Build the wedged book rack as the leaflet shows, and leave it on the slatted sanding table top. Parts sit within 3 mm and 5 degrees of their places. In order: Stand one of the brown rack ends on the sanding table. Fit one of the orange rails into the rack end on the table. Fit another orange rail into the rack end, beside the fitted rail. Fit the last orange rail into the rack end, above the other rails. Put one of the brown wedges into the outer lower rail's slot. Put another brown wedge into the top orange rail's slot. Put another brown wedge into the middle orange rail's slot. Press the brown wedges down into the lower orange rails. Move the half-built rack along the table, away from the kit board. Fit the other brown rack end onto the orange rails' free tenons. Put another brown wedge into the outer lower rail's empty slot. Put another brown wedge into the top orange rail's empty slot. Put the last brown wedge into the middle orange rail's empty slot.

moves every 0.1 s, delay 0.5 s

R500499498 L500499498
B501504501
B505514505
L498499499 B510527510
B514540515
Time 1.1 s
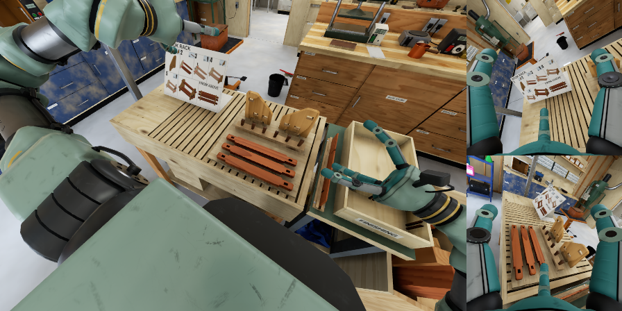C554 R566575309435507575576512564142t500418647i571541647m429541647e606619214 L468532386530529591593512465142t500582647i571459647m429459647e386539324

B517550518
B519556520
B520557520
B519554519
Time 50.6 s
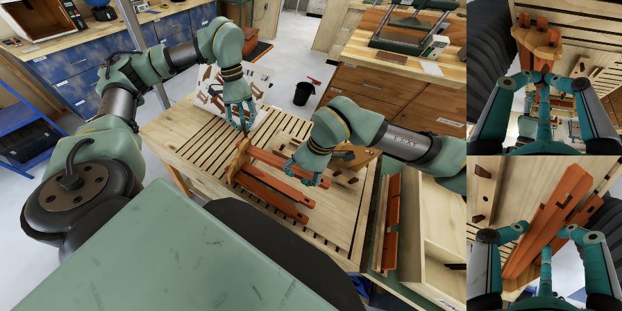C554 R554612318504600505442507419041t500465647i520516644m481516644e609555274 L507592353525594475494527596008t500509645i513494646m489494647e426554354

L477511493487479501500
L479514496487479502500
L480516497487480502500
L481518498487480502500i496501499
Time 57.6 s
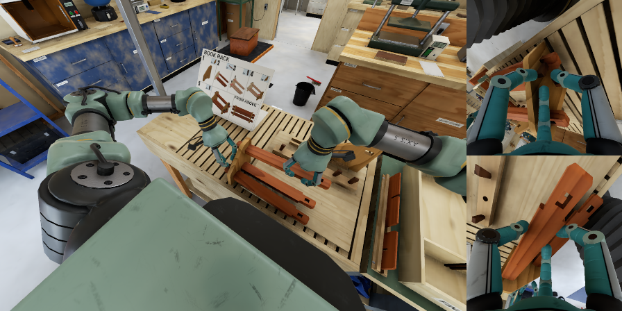C554 R554612318504600505442507419041t500465647i520516644m481516644e610555275 L494624341537588469430548553025t500521646i518489646m483490647e405566340

L551481524513519508500
L556490524513519509500
L559498523513519509500
L562502520512519509500
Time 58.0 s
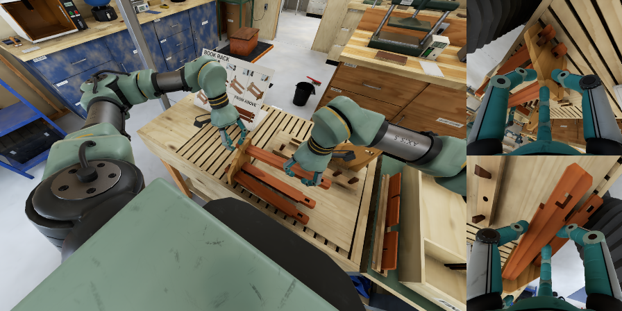C554 R554612318504600505442507419041t500465647i520516645m481516644e610555274 L502607348527593476439536570027t500521646i518489646m481490646e417560349

L564508513511519509500
L566513504510519509500
L566519493509518509500
L565523485508516509500
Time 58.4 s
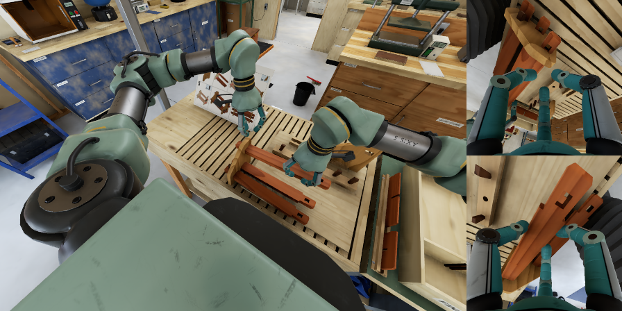C554 R554612318504600505442507419041t500465647i520516645m481516644e609555274 L516599357515598485453521586027t500521646i518489646m481489646e439553358

L563525480507515508500
Rm501491498 L562526478506514508500
L562527477506515508500
L561528477506514508500
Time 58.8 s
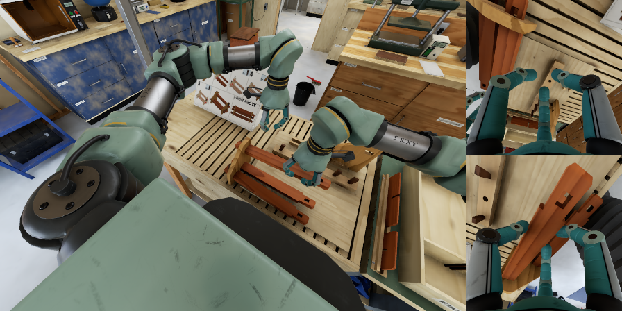C554 R554612318504600505442507419041t500465647i520516645m481516644e609555274 L536602363502600494471506596027t500521646i518489646m481489646e465548359

L557532477505513507500
L549535479504510505500
L536534482503507503500
L523530487
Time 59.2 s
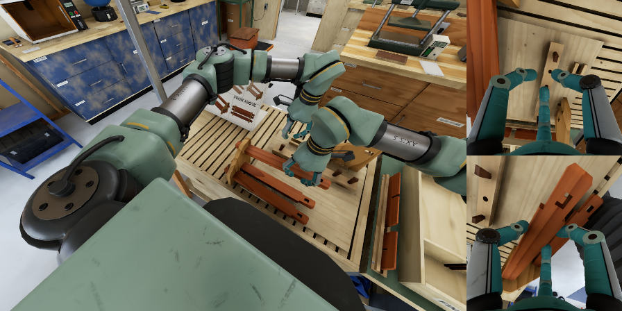C554 R554612318504600505442507419041t500465647i520516645m481516644e609555275 L556609359491600503489496599027t500521646i518489646m481489646e491548354

L511520492
hold
hold
hold
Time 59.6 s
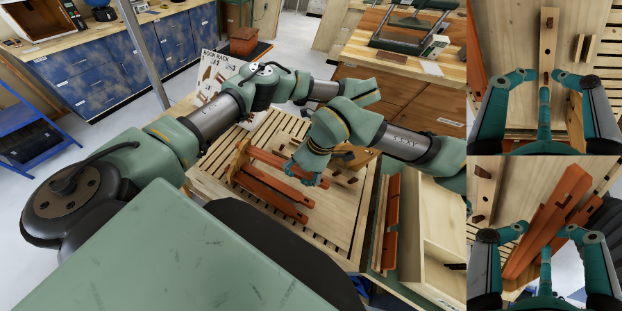C554 R554612318504600506442507419041t500465647i520516644m481516644e608555275 L575620353483598509504491600027t500521646i518489646m481489646e515552340

hold
hold
hold
L497498499
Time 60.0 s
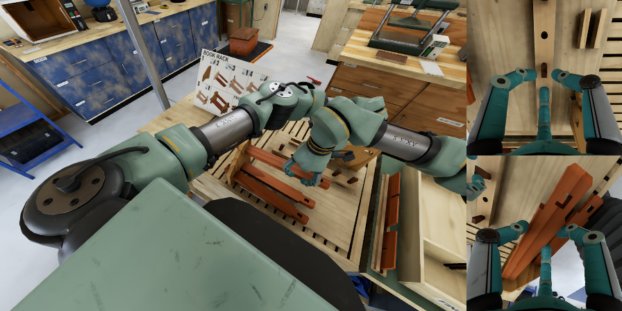C554 R553612318504600506442507419041t500465647i520516644m481515644e608555275 L581628350482598512507490599027t500521646i518489646m481489646e522557332

L496498499
hold
hold
hold
hold
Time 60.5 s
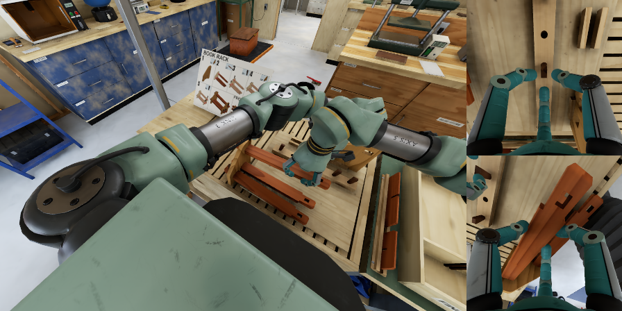C554 R554612318504600506442507419041t500465647i520516644m481515644e608555275 L581628350483598512507490599027t500521646i518489646m481489646e522558332

L499507499500501500500
L499515498500502500500
L499521498
L499519498
L499513499
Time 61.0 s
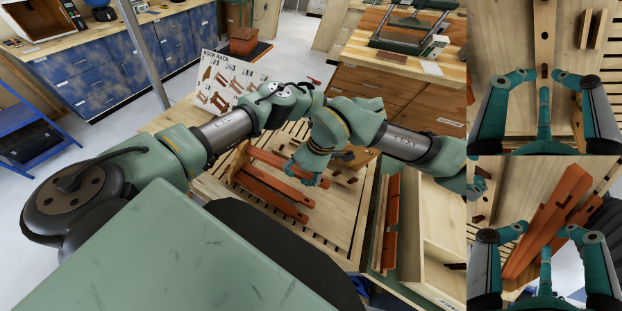C554 R554612318504600506442507419041t500465647i520516644m481515644e609555275 L581628350483598512507490599027t500521646i518489646m481489646e522558333

hold
hold
L499500497t500496500i497502500m501500501
Lt500495500i496502500m502501501
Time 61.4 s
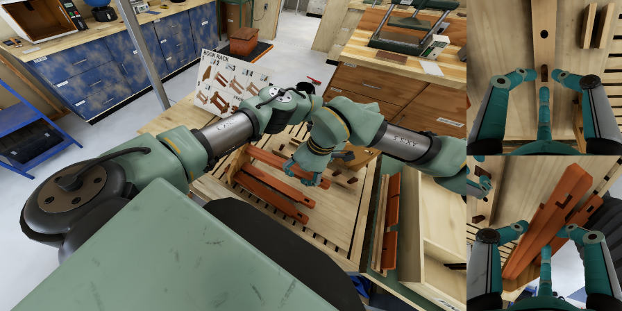C554 R554612318504600506442507419041t500465647i520516644m481515644e609555275 L581633350483598512509490599027t500521646i518489646m481489646e522560332

Lt500495500i496502500m502501501
Lt500495500i496502500m503502501
Lt500496500i496503500
Lt500499500i500501500m500501500
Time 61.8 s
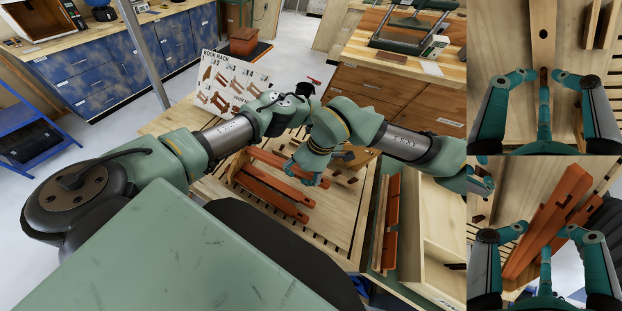C554 R554612318504600506442507419041t500465647i520516644m481515644e609555275 L581636350483598512509490599025t500521646i518489646m485491645e523562331

Lt500497499i496503498m504502498
Lm504502498
L498497499
L498490499t500497499
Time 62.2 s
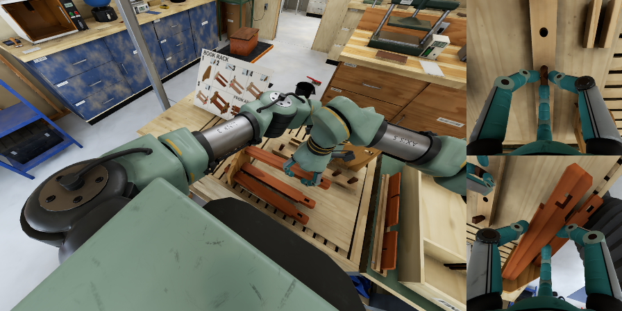C554 R554612318504600506442507419041t500465647i520516644m481515644e608555275 L581636349483598512509490599014t500515647i514492646m488493647e523562331

L498482499
L498475499
L498471499
Ri499490497m500492498 L498472498
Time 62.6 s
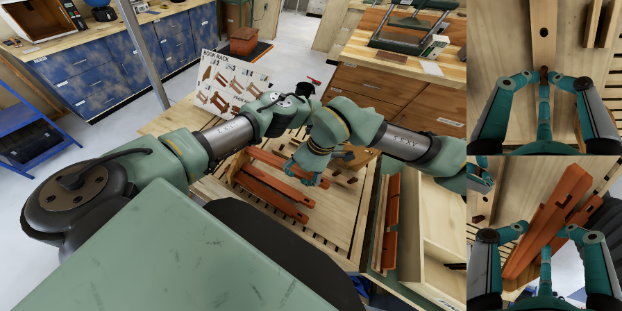C554 R554612318504600506442507419041t500465647i520516644m481515644e609555275 L581636349483598512509490599009t500513646i512492646m491495645e523562331

L498474498
L498482499
hold
L498496499
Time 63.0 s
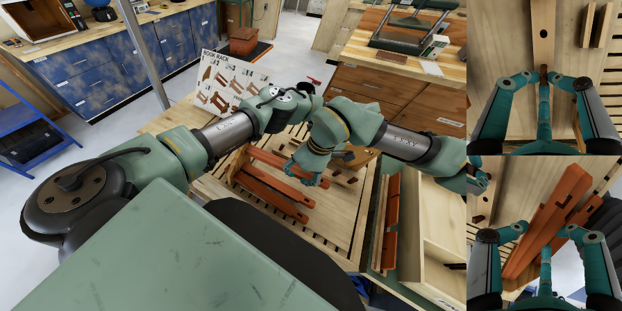C554 R554612318504600506442507419041t500465647i520516644m481515644e608555275 L581631350483598512509489599009t500513646i512492646m492495645e522560332

hold
hold
L496495500499504500500
L493490501498509500500
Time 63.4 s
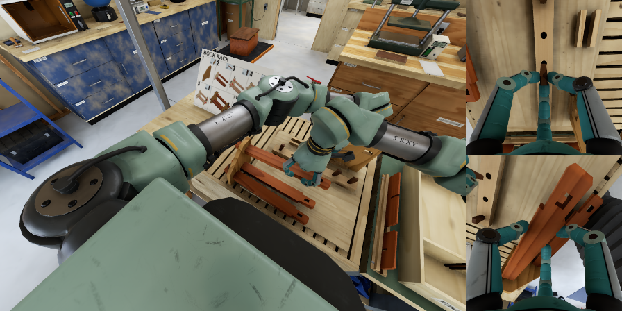C554 R554612318504600506442507419041t500465647i520516644m480516644e609555275 L581624349483598512509489599009t500513646i512492646m492495645e522554333

L490484504496515499500
L488480505495520499500
L488478506494522498500
L487477507494524499500
L485476507494524498500
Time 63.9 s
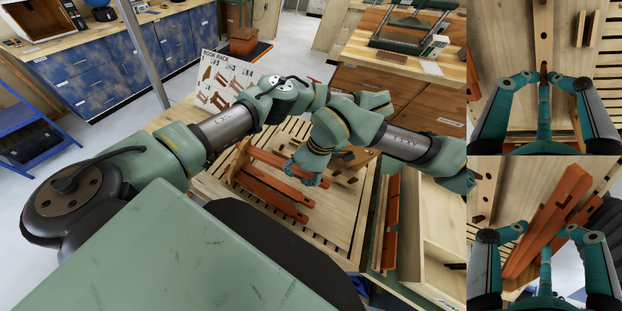C554 R554612318504600506442507419041t500465647i520516644m480516644e608555275 L581623350483598512511490599009t500513646i512492646m492495645e522554333

L483477507494524499500
L478479507495524498500
L473481507496524498500e469491520
L468482508496525497500e462494523
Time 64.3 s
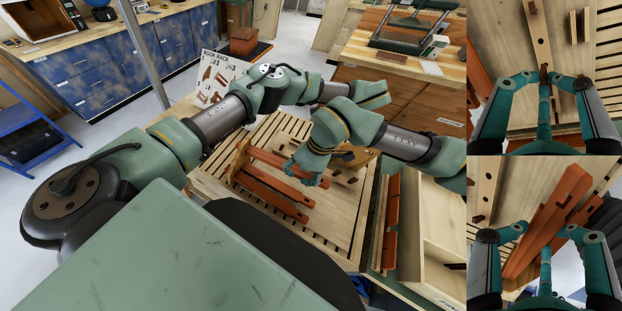C554 R554612318504600506442507419041t500465647i520516644m480516644e609555275 L578617351487599510531495595009t500513646i512492646m492495645e517550338

L465483508496525497500e461494522
L464483509496525497500i498503499m502501499
L464484508497524497500
L464484508497524496500
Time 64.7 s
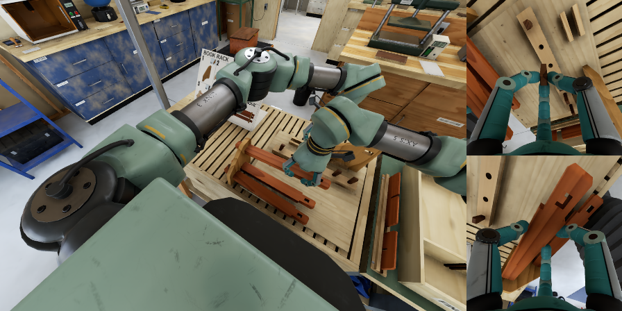C554 R554612318504600506442507419041t500465647i520516644m480516644e609555275 L573611354490599507556500583009t500513646i512492646m492495645e510545343

L465484508497524496500
L465484508497524497500
L465484508497525497500
L465484508497525497500
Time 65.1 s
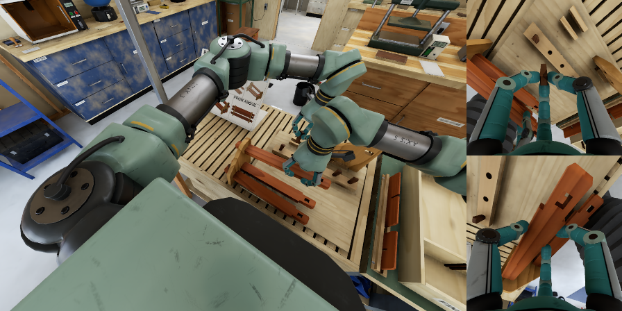C554 R554612318504600506442507419041t500465647i520516644m480516644e609555274 L563605357496600504576501565009t500513646i512492646m492495645e496542351

L464484508496525497500
L465484508496524497500
L465484508496524497500
L466485507497524496500
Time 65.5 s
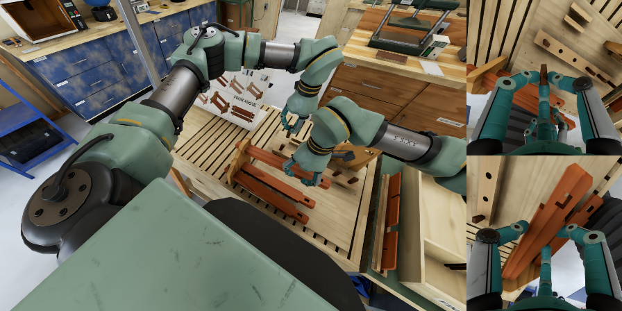C554 R554612318504600506442507419041t500465647i520516644m480516644e609555274 L552601360501600502591499542008t500513646i512492646m492495645e482538356

L467486506498525496500
L470489503499525496500
L473492501499525495500
L477495498500524494500
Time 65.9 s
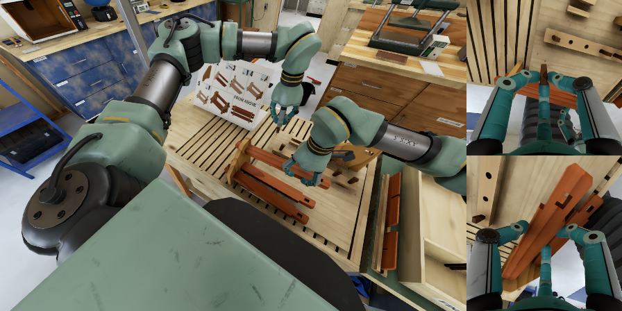C554 R554612318504600506442507419041t500465647i520516644m480516644e609555274 L541596363504600497599496515008t500513646i512492646m492495645e469535358

L479497497500524494500
L480498495501524494500
L480498495501524494500
L479499495501524493500
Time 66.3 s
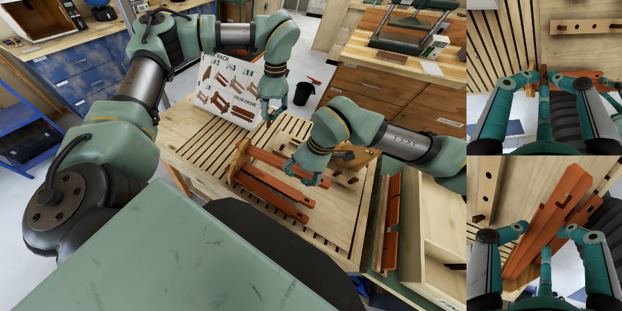C554 R554612318504600506442507419041t500465647i520516644m480516644e609555274 L530592365508599493599492488008t500513646i512492646m492495645e457533359

L479499495501524493500
L479499496501524493500
L480498496501524493500
L480498496501524493500
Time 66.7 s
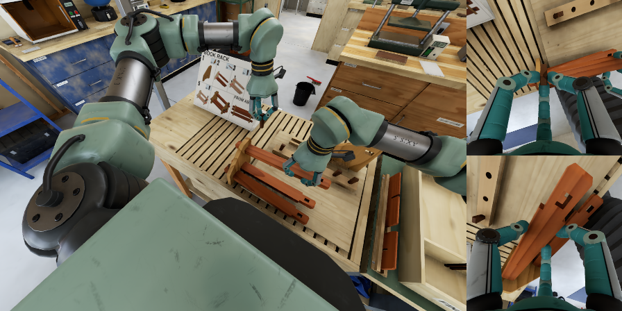C554 R554612318504600506442507419041t500465647i520516644m480516644e609555274 L523591364512599491591485462008t500513646i512492646m492495645e448534358

L480498495501524493500
L480499496501524494500
L480499495501524494500
L481499496501524493500
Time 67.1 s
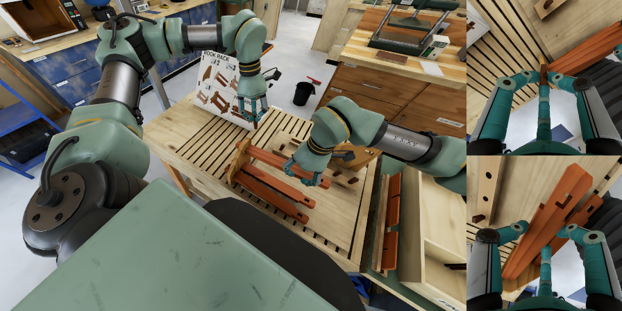C554 R554612318504600506442507419041t500465647i520516644m480516644e609555274 L517592363517598488577479439008t500513646i512492646m492495645e439535357

L482500496501524493500
L484502496502524492500
L486505496503523492500
L489507496503523492500
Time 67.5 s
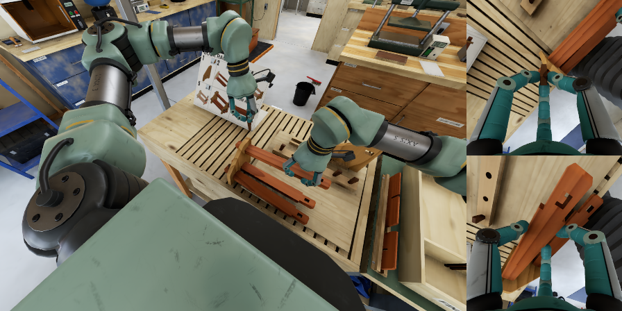C554 R554612318504600506442507419041t500465647i520516644m480516644e609555274 L511591362521597484556475421008t500513646i512492646m492495645e431537355

Rt500515495i500490499m500492499 L491508496503523491500
L493509496503523491500
L493510496504523491500
L496514495504520492500
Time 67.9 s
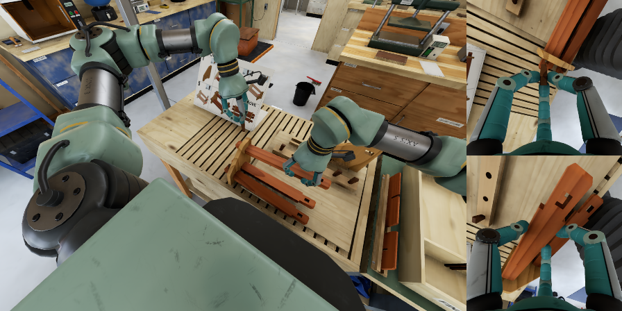C554 R554612318504600506442507419041t500465647i520516644m480516644e609555274 L505592361524595480531473409008t500513646i512492646m492495645e424538353

L498519494503516494500
L503523493502510496500
L506524492
L506517493m500501500
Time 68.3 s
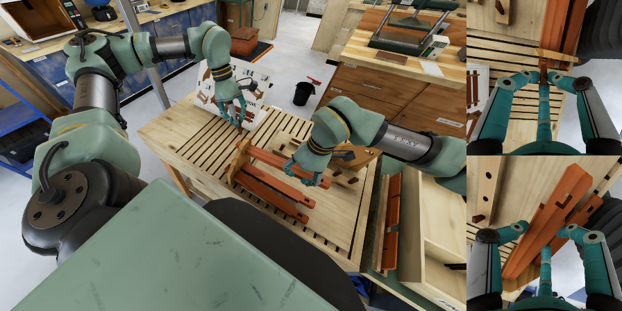C554 R554612318504600506442507419041t500465647i520516645m480516644e610555274 L502595361527593476504474403008t500513646i512492646m492495645e420541351

L504509495
hold
hold
hold
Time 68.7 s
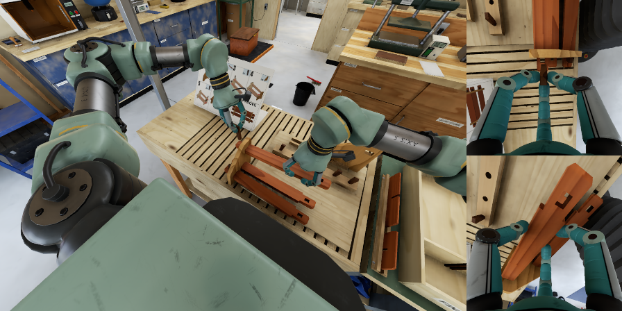C554 R554612318504600505442507419041t500465647i520516645m480516644e610555274 L502602359529592474486478404008t500513646i512492646m492495645e418544350

hold
hold
hold
L502498498500501500500
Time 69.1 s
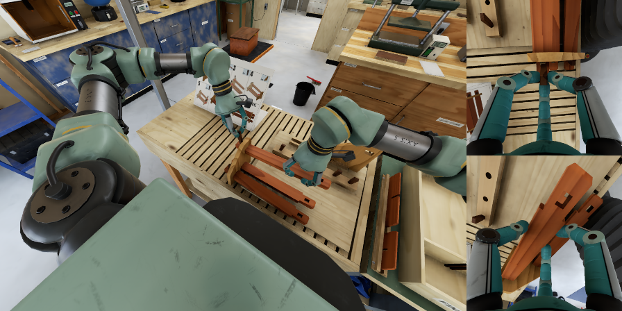C554 R554612318504600505442507419041t500465647i520516645m480516644e609555274 L503605358529592474485478404009t500513646i512492646m492496645e419546351

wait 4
L500501498502500501500
L501503497504500502500
Ri499490498m499492499 L501504497
hold
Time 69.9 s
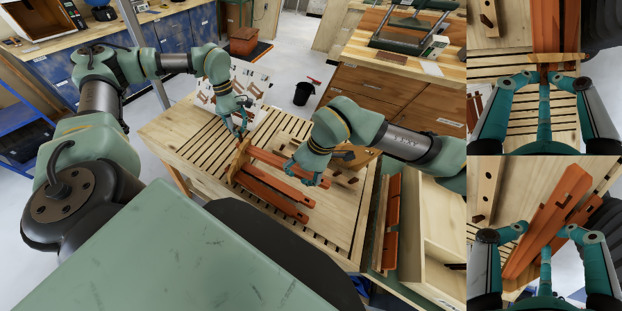C554 R554612318504600505442507419041t500465647i520516645m480516644e609555274 L503605358529592474484478404009t500513646i512492646m492496645e419546351

hold
hold
L500500498m502500499
L501502497
L501504497501499501500
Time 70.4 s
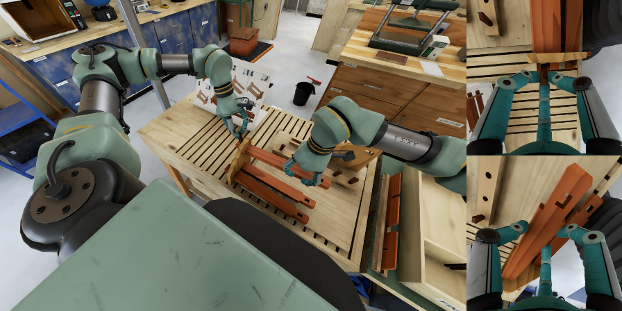C554 R554612318504600505442507419041t500465647i520516645m480516644e609555274 L503606358528593477484481403009t500513646i512492646m492496645e419546351

L502505497501500502500
hold
hold
hold
hold
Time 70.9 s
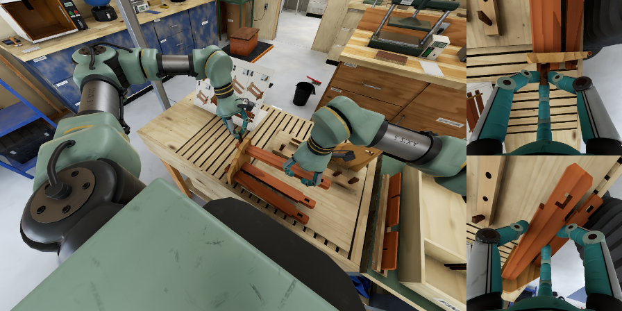C554 R554612318504600505442507419041t500465647i520516645m480516644e609555274 L503607358528593477484481403008t500513646i512492646m492495645e420546351

L502500496502500503500t500496498i496504498m502501499
L504502495504500505500t500494497i495505497m504503498
L506503494506500508500i494505497
L507505494507500509500m504503497
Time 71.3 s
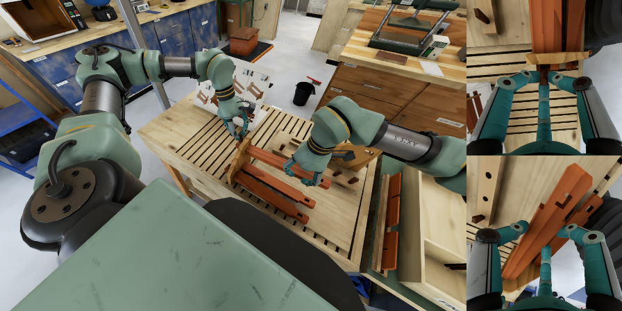C554 R554612318504600505442507419041t500465647i520516645m480516644e609555274 L504609358526594478485481403008t500513646i512492646m492495645e421547352

L506507494507500509500
L504508495506500507500t500496498i496504498m503502498
L502506496t500499499i499501499m501500500
L500503498t500501500i501500500m499499501
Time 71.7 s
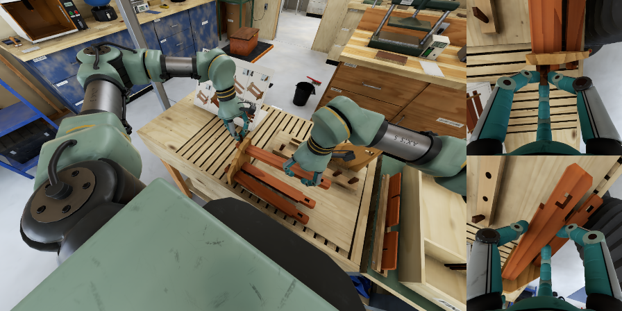C554 R554612318504600505442507419041t500465647i520516645m480516644e610555274 L504609357524595479485482403008t500512646i512493646m493495645e422546352

L499501499t500502500i503499500m498499500
L499500499500500501500t500501500i502500500m499499500
L499500499t500501500i503500500m498499500
Lt500502500i504499500m497498500
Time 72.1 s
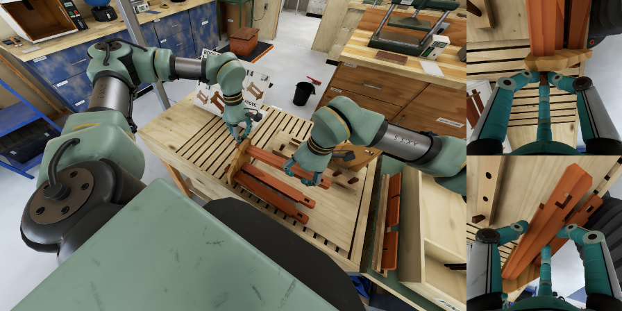C554 R554612318504600505442507419041t500465647i520516645m480516644e609555274 L506612356515598486486488402007t500512646i512493646m493496644e428545355

hold
Li504499501
hold
L500496499i503500501
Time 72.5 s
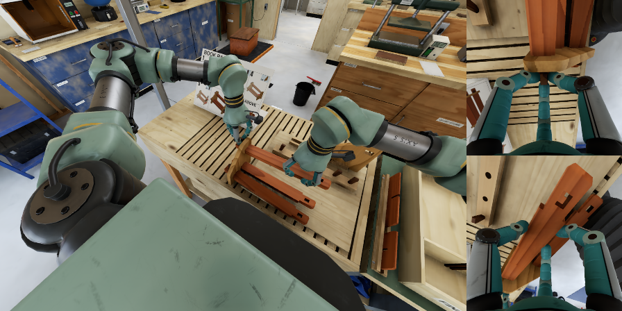C554 R554612318504600505442507419041t500465647i520516645m480516644e609555275 L506613357513598488487489401010t500514646i513491646m492495644e428545355

L498487500i503500501
L496477502501500501500t500504500i506498501m495497501
L497468501503499504500i506498501m494497501
L502466498506499508500t500504500i501499500m494497501
